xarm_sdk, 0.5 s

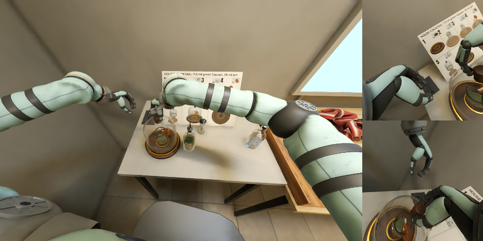R 436 199 198, -13 13 -98, 68 73 1, 27, tips 13 19 105, 17 59 105, 4 58 105. L 455 323 208, 3 -32 -95, -99 -11 1, 21, tips 12 -22 105, 17 -56 105, 3 -56 105. Base. Head 13 43. Camera 120 21 565, 65 16 -74, 22 -98 -2
right.set_servo_cartesian([436.3, 199.3, 197.9, 179.7, -10.6, 137.1])
right.set_gripper_position(286)
right.move_thumb(12.8, 18.7, 104.7)
right.move_index(17.2, 58.9, 105.3)
right.move_middle(3.5, 57.9, 105.1)
left.set_servo_cartesian([454.6, 323.4, 208.4, 179.6, -18.5, -83.8])
left.set_gripper_position(225)
left.move_thumb(12.4, -22.2, 104.8)
left.move_index(17.4, -56.2, 104.9)
left.move_middle(2.9, -56.1, 104.7)
base.move(0.0, 0.0, 0.0)
head.move(12.5, 43.0)

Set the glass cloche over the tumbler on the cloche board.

right.set_servo_cartesian([436.0, 199.6, 198.1, 179.7, -10.6, 137.1])
right.set_gripper_position(465)
right.move_thumb(12.8, 10.5, 104.7)
right.move_index(17.1, 68.1, 105.3)
right.move_middle(3.6, 67.2, 105.1)
left.set_servo_cartesian([454.5, 323.5, 208.5, 179.6, -18.4, -83.8])
left.set_gripper_position(226)
left.move_index(17.3, -56.2, 104.9)
left.move_middle(2.9, -56.3, 104.6)
head.move(12.4, 43.0)
